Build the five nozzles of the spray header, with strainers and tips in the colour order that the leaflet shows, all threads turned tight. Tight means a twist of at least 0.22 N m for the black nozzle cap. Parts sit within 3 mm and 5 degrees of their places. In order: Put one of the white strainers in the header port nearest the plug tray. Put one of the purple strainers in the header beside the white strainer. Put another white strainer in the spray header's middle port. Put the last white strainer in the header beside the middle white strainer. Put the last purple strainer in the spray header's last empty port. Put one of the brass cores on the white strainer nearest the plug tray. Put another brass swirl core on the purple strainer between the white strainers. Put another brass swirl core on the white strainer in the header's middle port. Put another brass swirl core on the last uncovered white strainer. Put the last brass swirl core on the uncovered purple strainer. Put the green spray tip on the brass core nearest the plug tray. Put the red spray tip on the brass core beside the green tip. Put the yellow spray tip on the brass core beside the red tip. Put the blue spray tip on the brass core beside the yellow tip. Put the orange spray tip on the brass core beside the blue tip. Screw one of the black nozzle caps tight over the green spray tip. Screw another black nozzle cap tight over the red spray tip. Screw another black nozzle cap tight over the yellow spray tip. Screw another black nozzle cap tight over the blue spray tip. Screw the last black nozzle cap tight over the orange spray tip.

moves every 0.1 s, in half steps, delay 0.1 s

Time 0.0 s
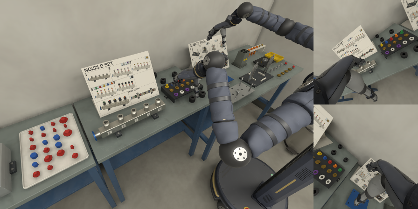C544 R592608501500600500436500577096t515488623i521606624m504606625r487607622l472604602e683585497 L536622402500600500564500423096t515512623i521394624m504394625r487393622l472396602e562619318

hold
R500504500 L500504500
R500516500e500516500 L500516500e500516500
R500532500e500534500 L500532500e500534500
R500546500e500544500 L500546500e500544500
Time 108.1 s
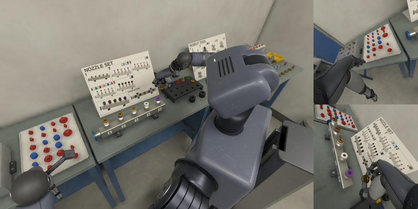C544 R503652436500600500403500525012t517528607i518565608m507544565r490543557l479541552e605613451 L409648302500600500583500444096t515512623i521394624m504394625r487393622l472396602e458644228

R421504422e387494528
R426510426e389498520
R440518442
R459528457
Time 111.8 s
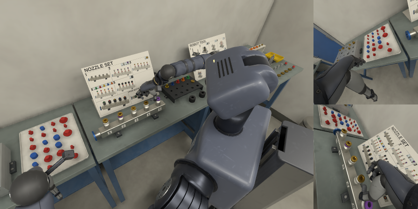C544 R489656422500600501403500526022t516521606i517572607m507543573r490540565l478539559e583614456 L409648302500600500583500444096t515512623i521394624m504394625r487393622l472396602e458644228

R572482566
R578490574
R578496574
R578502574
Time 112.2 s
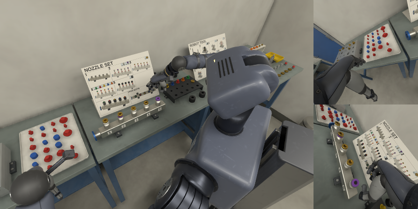C544 R504653437500600500403499526022t516522606i517572607m507543574r490540566l479539559e606613451 L409648302500600500583500444096t515512623i521394624m504394625r487393622l472396602e458644228

R578504574
R578506574
R578508574
R578510574
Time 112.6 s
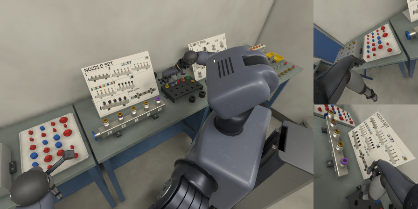C544 R521654452499600500403499526022t516522606i517572607m507543574r490540566l479539559e624613441 L409648302500600500583500444096t515512623i521394624m504394625r487393622l472396602e458644228

R578512574500498498500e555502460
R578514572e545504465
R578516572e537504469
R578520574500500500500
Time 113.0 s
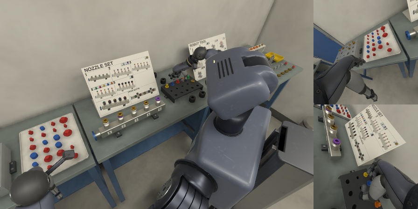C544 R538657468500600500403500525022t516522606i517572607m507543574r490540566l479539559e635613433 L409648302500600500583500444096t515512623i521394624m504394625r487393622l472396602e458644228

R576522572
R576526572
R574532570
R572540568
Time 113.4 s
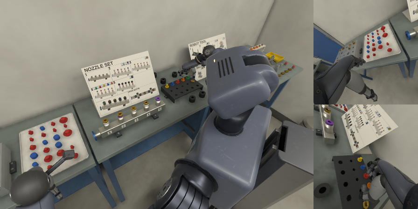C544 R554663483500600500403500525022t516522606i517572607m507543574r490540566l479539559e638613429 L409648302500600500583500444096t515512623i521394624m504394625r487393622l472396602e458644228

R568546564
R552552548e496510504 Le500500500
R533554531
R515548516
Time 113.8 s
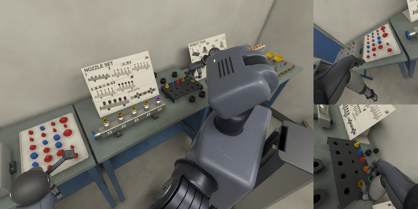C544 R565674494500600500403500525022t516522606i517572607m507543574r490540566l479539559e638614430 L409648302500600500583500444096t515512623i521394624m504394625r487393622l472396602e458644228

R504538504
R500526498
R500518498
R500514500
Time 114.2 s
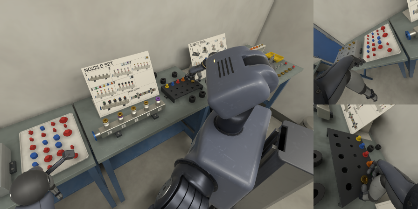C544 R566680494500600500403500525022t516522606i517572607m507543574r490540566l479539559e637614431 L409648302500600500583500444096t515512623i521394624m504394625r487393622l472396602e458644228

R500510500
R500504500
hold
Ri500501501
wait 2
Rt501505500i500496501
R500502500500502500500
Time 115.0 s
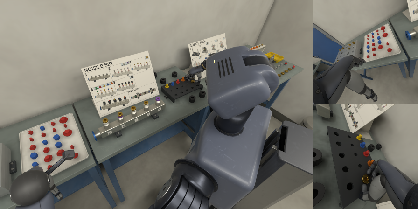C544 R565681495500600500403500525021t516522606i517572607m507543574r490540566l479539559e637614431 L409648302500600500583500444096t515512623i521394624m504394625r487393622l472396602e458644228

hold
Ri500495500
Rt500501500
Rt500496500i501495500
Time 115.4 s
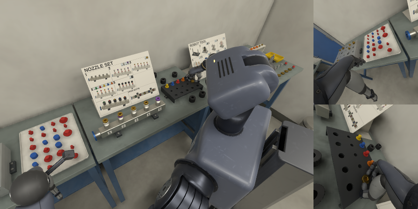C544 R565681495500600500403500526014t517526606i517567607m507543574r490540566l479539559e637614431 L409648302500600500583500444096t515512623i521394624m504394625r487393622l472396602e458644228

Rt500498500i500500501
Rt500501499i500499499m500500499r500500499l500501499
Rt500504499i500498499m500500497r500500497l500500497
Rt500504499i500497499
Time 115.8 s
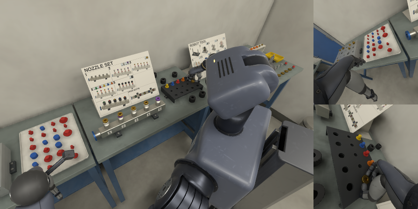C544 R565681495500600500403500526014t517525606i518565607m507543574r490540566l479539559e637614431 L409648302500600500583500444096t515512623i521394624m504394625r487393622l472396602e458644228

R500496500m500500497r500500497l501500497
R500488500t500503500i500496500m500500497r500500497l501501498
R500480500m500500497l501501498
R500472498t500503499i501495499m500500497r500500497l500500498
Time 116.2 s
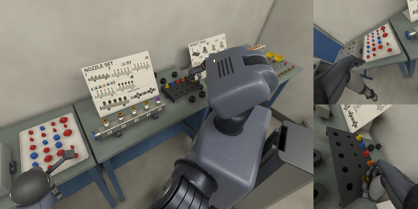C544 R565680495500600500403500526012t517527606i518565608m507543570r490540562l479540555e637614430 L409648302500600500583500444096t515512623i521394624m504394625r487393622l472396602e458644228

R494460492m500500497r500500497l500500498
R483448485
R465442467m500501497r499501498l500501499
R450442450
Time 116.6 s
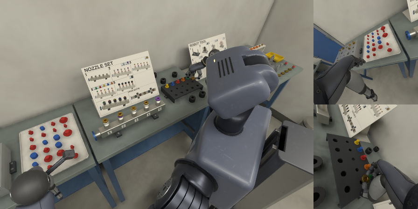C544 R563671492500600500403500526012t517528607i518565608m507544566r491540559l479540553e639613429 L409648302500600500583500444096t515512623i521394624m504394625r487393622l472396602e458644228

R440450438
R434458434e496502506
R432464430r500501499l500501499e490504510
R430470430498498500500e486502514
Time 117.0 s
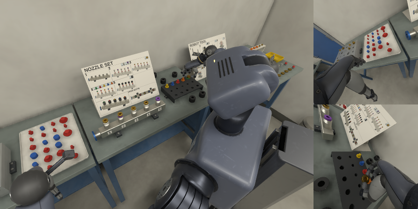C544 R550660479500600500403500526012t517528607i518565608m507544564r490541558l478541553e638613429 L409648302500600500583500444096t515512623i521394624m504394625r487393622l472396602e458644228

R430474430
R430478428
R430480428
R428484426
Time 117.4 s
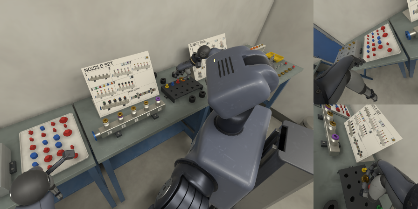C544 R536655464500600500403500525012t517528607i518565608m507544564r490542557l478541552e633612434 L409648302500600500583500444096t515512623i521394624m504394625r487393622l472396602e458644228

R428488426
R428490428
R428492428
R428496426
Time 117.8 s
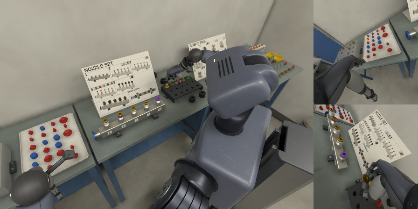C544 R520653448500600500403500525012t517528607i518565608m507544564r490542557l478541552e622613443 L409648302500600500583500444096t515512623i521394624m504394625r487393622l472396602e458644228

R430500426
R432506430
R444516444500498502500e427502530
R463526461e449500518
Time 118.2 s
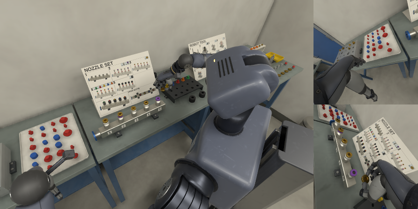C544 R505653433500600500403500525012t517528607i518565608m507544564r490542557l478541552e604614451 L409648302500600500583500444096t515512623i521394624m504394625r487393622l472396602e458644228

R483526481
R496524492500500500500
R500518500
R500514500
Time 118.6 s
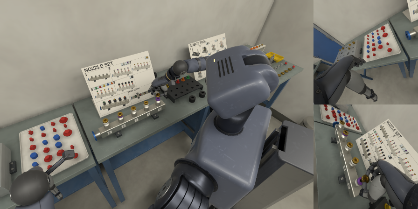C544 R502659429500600500403500524012t517528607i518565608m507544564r490542557l478541552e601614452 L409648302500600500583500444096t515512623i521394624m504394625r487393622l472396602e458644228

hold
hold
hold
hold
hold
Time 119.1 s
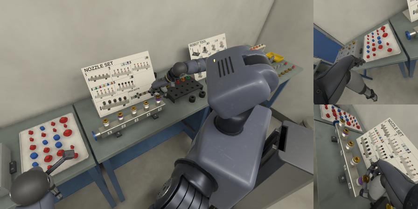C544 R502660429500600500403500524012t517528607i518565608m507544564r490542557l478541552e601615452 L409648302500600500583500444096t515512623i521394624m504394625r487393622l472396602e458644228

R500502502
hold
R502506502
R502510500
R500512500
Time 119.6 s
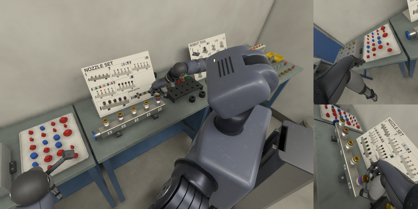C544 R502661429500600500403500524012t517528607i518565608m507544564r490542557l478541552e602615452 L409648302500600500583500444096t515512623i521394624m504394625r487393622l472396602e458644228

R500512500
hold
hold
hold
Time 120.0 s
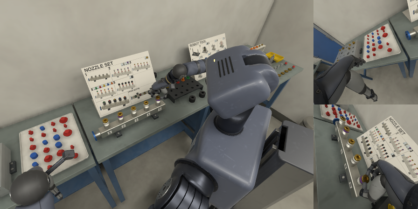C544 R502663429500600500403500524012t517528607i518565608m507544564r490542557l478541552e602615452 L409648302500600500583500444096t515512623i521394624m504394625r487393622l472396602e458644228

R500502500500502500500t500501500i500498499
Rt500500499i500499500
R500500500500502500500t500498500i500502500
Rt500497500i500503500
Rt500495501i500504500
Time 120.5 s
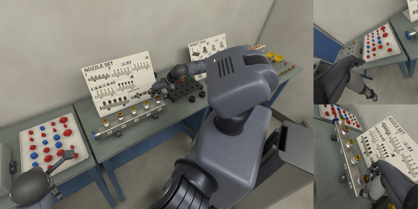C544 R502663429500600500403500526014t517527607i518566608m507544564r490542557l478541552e602615452 L409648302500600500583500444096t515512623i521394624m504394625r487393622l472396602e458644228

Rt499494501i499507500m500499502r500500502l500499501
R500496500t499496500i499505500m500499505l501498503
R500490500m500500506r500499506l501498504
R500480500t500500499m500500506r500500504l501499505
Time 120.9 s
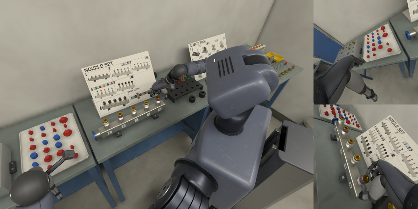C544 R502662429500600500403500526022t516521607i517572608m507543568r490542559l478540553e602615452 L409648302500600500583500444096t515512623i521394624m504394625r487393622l472396602e458644228

R502472502m499500505r500500504
R515468520r500500502l500500504
R531468541r500500502l500500502
R550474564m500500501
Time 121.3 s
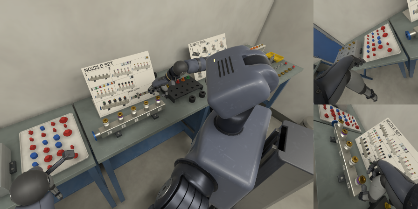C544 R504657432500600500403500526022t517521606i517573608m506543573r490541564l479539559e606614451 L409648302500600500583500444096t515512623i521394624m504394625r487393622l472396602e458644228

R563484582r500499501l500500501
R569494590r500499501
R569500592
R569502592
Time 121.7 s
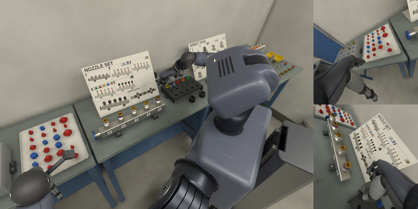C544 R517654449500600500403500526022t517521606i517573608m506543574r490541565l478539560e622612443 L409648302500600500583500444096t515512623i521394624m504394625r487393622l472396602e458644228

R569506592r500500501
R569510590e535502475
R569512590e525504481
R567516590e520504485
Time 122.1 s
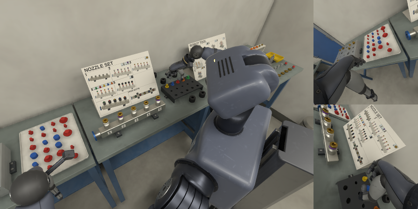C544 R531655469500600500403500526022t517521606i517573608m506543574r490540566l478539560e630612437 L409648302500600500583500444096t515512623i521394624m504394625r487393622l472396602e458644228

R567520590502498500500e510502492
R567524588
R567526588
R565536586500500498500
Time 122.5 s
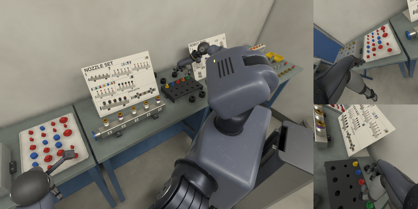C544 R546659488499600500403499525022t517521606i517573608m506543574r490540566l478539560e632613436 L409648302500600500583500444096t515512623i521394624m504394625r487393622l472396602e458644228

R561544580
R548554563
R533558545
R517552523
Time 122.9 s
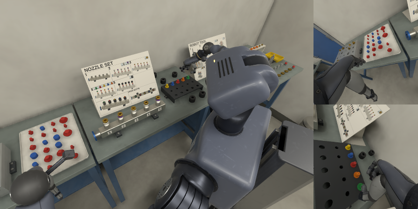C544 R557670504500600499403500525022t517521606i517573608m506543574r490540566l478539560e628613439 L409648302500600500583500444096t515512623i521394624m504394625r487393622l472396602e458644228

R504542506
R500532498
R500522498
R500516500
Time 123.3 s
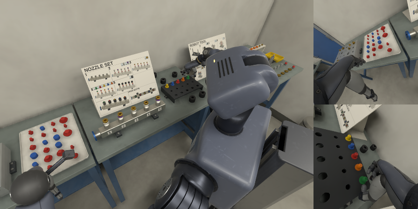C544 R558678505500600500403500525022t517521606i517573608m506543574r490540566l478539560e627613440 L409648302500600500583500444096t515512623i521394624m504394625r487393622l472396602e458644228

R500510500
R500504500
hold
hold
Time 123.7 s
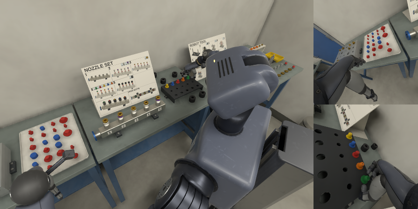C544 R558680505500600500403500525022t517521606i517573608m506543574r490540566l478539560e627614440 L409648302500600500583500444096t515512623i521394624m504394625r487393622l472396602e458644228

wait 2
Rt501505500i501494500
R500500500500502500500
hold
Rt500502500i500494500
Rt500501500i501494500
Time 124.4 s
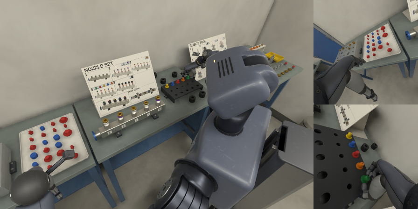C544 R558680505500600500403500526015t517525606i518567608m506543574r490540566l478539560e627613440 L409648302500600500583500444096t515512623i521394624m504394625r487393622l472396602e458644228

Rt500502500
Rt500503500i501494500
Rt500504500i500494500
Rt500504500i500494500
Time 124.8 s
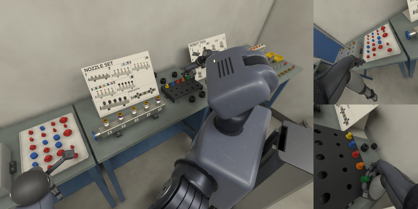C544 R558680505500600500403500526009t517528607i519560608m506543574r490540566l478539560e627613440 L409648302500600500583500444096t515512623i521394624m504394625r487393622l472396602e458644228

Rt500504500i500500499
Rt500502500i500498499
Rt501501499i501496498m500500499r500500499l501500499
Rt500502498i501493497m500500497r500500497l501500497
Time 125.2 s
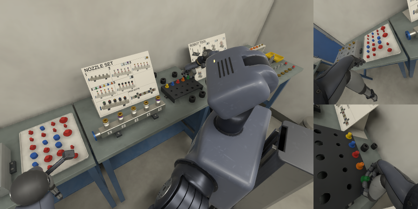C544 R558680506500600500403500526005t517531607i518559609m506543574r490540566l479539560e627613440 L409648302500600500583500444096t515512623i521394624m504394625r487393622l472396602e458644228

Ri501494497
R500496500t500503498i501494497m500500497r500500497
R502488498i501494498m500500497r500500497l500500497
R502480498m500500497
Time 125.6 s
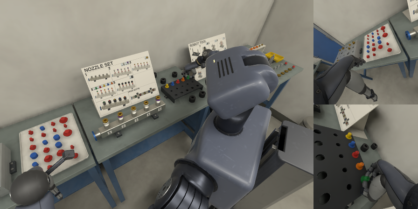C544 R558679505500600500403500526004t518532606i518558609m506543570r490540562l479539557e627613439 L409648302500600500583500444096t515512623i521394624m504394625r487393622l472396602e458644228

R500474498t500502499m500500497r500500497
R490464492i501494497m500500497r500500497l500501498
R475452479
R455448457m500501498r500501498l500501498
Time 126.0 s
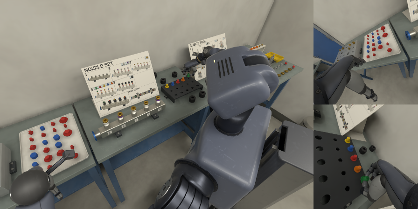C544 R556672503500600500403500526004t518532607i518558609m506544566r490540559l479540554e628613438 L409648302500600500583500444096t515512623i521394624m504394625r487393622l472396602e458644228

R438448440
R428456430
R426464428m500500499r500501499l500501499
R424472426
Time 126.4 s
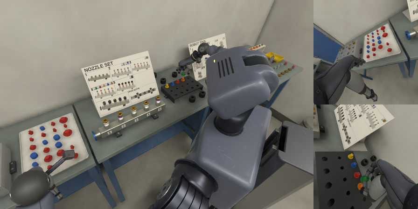C544 R542662489500600500403500526004t518532607i518558609m506544565r490541558l478541552e629612438 L409648302500600500583500444096t515512623i521394624m504394625r487393622l472396602e458644228

R422474426
R420476425
R422480424
R421482422
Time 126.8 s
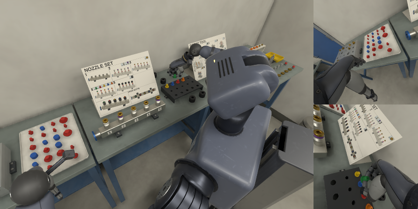C544 R525657473500600500403500526004t518532607i518558609m506544565r490542557l478541552e624613442 L409648302500600500583500444096t515512623i521394624m504394625r487393622l472396602e458644228

R421482422498498502500
R422484424
R420486425e435498534 Le500498500
R420488425500500500500e425492532
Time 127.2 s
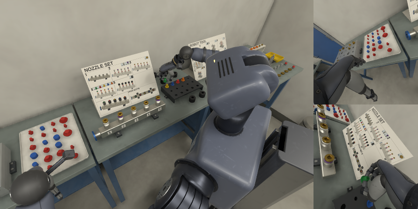C544 R509654457500600499403500525004t518532607i518558609m506544565r490542557l478541552e612614448 L409648302500600500583500444096t515512623i521394624m504394625r487393622l472396602e458644228

R420486425
R421490422
R421490422
R422490424
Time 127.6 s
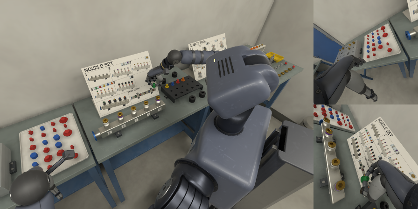C544 R492651440500600500403500525004t518532607i518558609m506544565r490542557l478541552e593613454 L409648302500600500583500444096t515512623i521394624m504394625r487393622l472396602e458644228

R420492425e394490511
R419492423e388488504
R421494422e392490497
R421496422e388492488
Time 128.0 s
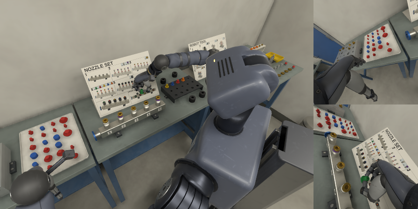C544 R475650424500600500403500525004t518532607i518558609m506544565r490542557l478541552e570611455 L409648302500600500583500444096t515512623i521394624m504394625r487393622l472396602e458644228

R420496425e391490481
R421496422
R421498422
R421502422
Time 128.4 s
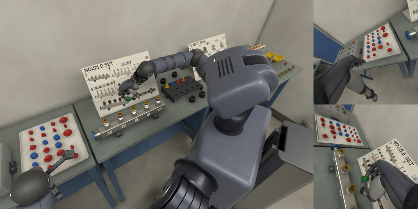C544 R458649407500600500403500525004t518532607i518558609m506544565r490542557l478541552e547609450 L409648302500600500583500444096t515512623i521394624m504394625r487393622l472396602e458644228

R422504424
R422506424e408492445
R424510426
R438516440
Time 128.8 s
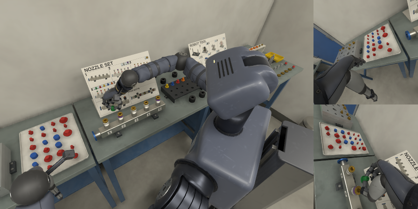C544 R441651391500600500403500525004t518532607i518558609m506544565r490542557l478541552e527608438 L409648302500600500583500444096t515512623i521394624m504394625r487393622l472396602e458644228

R457524457
R477528479500498502500
R494526494
R502518502
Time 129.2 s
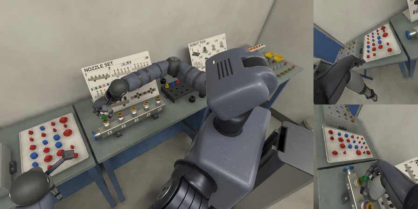C544 R435655385500600500403500524004t518532607i518558609m506544565r490542557l478541552e520611433 L409648302500600500583500444096t515512623i521394624m504394625r487393622l472396602e458644228

R502512502
hold
hold
hold
